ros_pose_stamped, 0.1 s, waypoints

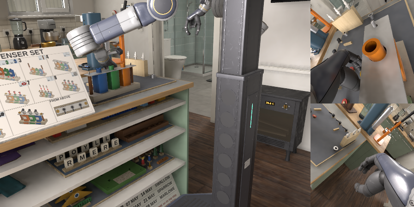R 388 -375 1146, 0 0 -100, 97 26 0, 34, tips 15 22 124, 24 72 126, 6 71 125, -10 40 66, -21 39 59. L 530 122 927, 0 -1 -100, -50 86 0, 18, tips 15 -30 124, 24 -63 125, 6 -63 125, -10 -41 57, -22 -41 52. Base. Camera -580 916 1247, 67 -67 -32, -71 -70 -3
right_pose: {position: {x: 0.3877, y: -0.3750, z: 1.1461}, orientation: {x: -0.608, y: -0.794, z: -0.001, w: 0.001}}
right_gripper: {position: 0.0343}
right_thumb: {thumb_x: 0.0149, thumb_y: 0.0222, thumb_z: 0.1242}
right_index: {index_x: 0.0237, index_y: 0.0716, index_z: 0.1256}
right_middle: {middle_x: 0.0062, middle_y: 0.0714, middle_z: 0.1252}
right_ring: {ring_x: -0.0099, ring_y: 0.0401, ring_z: 0.0657}
right_little: {little_x: -0.0211, little_y: 0.0394, little_z: 0.0591}
left_pose: {position: {x: 0.5299, y: 0.1216, z: 0.9266}, orientation: {x: 0.260, y: -0.966, z: 0.003, w: 0.003}}
left_gripper: {position: 0.0181}
left_thumb: {thumb_x: 0.0151, thumb_y: -0.0299, thumb_z: 0.1241}
left_index: {index_x: 0.0240, index_y: -0.0629, index_z: 0.1254}
left_middle: {middle_x: 0.0063, middle_y: -0.0630, middle_z: 0.1249}
left_ring: {ring_x: -0.0097, ring_y: -0.0408, ring_z: 0.0575}
left_little: {little_x: -0.0217, little_y: -0.0410, little_z: 0.0519}
base: {forward: 0.0000, left: 0.0000, turn_left: 0.000}

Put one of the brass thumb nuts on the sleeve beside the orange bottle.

right_pose: {position: {x: 0.3874, y: -0.3751, z: 1.1461}, orientation: {x: -0.603, y: -0.798, z: 0.000, w: 0.000}}
right_gripper: {position: 0.0344}
right_thumb: {thumb_x: 0.0151, thumb_y: 0.0214, thumb_z: 0.1242}
right_index: {index_x: 0.0236, index_y: 0.0716, index_z: 0.1256}
right_middle: {middle_x: 0.0062, middle_y: 0.0715, middle_z: 0.1252}
right_ring: {ring_x: -0.0100, ring_y: 0.0400, ring_z: 0.0657}
right_little: {little_x: -0.0215, little_y: 0.0393, little_z: 0.0585}
left_pose: {position: {x: 0.5193, y: 0.1118, z: 0.9947}, orientation: {x: 0.310, y: -0.951, z: 0.003, w: 0.003}}
left_gripper: {position: 0.0028}
left_thumb: {thumb_x: 0.0161, thumb_y: -0.0429, thumb_z: 0.1201}
left_index: {index_x: 0.0228, index_y: -0.0559, index_z: 0.1234}
left_middle: {middle_x: 0.0061, middle_y: -0.0586, middle_z: 0.1233}
left_ring: {ring_x: -0.0102, ring_y: -0.0426, ring_z: 0.0559}
left_little: {little_x: -0.0212, little_y: -0.0408, little_z: 0.0523}
base: {forward: 0.0008, left: 0.0000, turn_left: -0.001}
